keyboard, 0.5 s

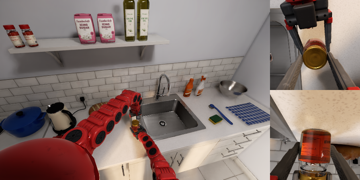R 3 787 567, -34 45 83, -92 0 -38, 69. L 3 725 567, 0 100 0, -95 0 -31, 57. Camera 1736, 0 58 81, 100 0 0

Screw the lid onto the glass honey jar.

R> x12 L> e55 x12
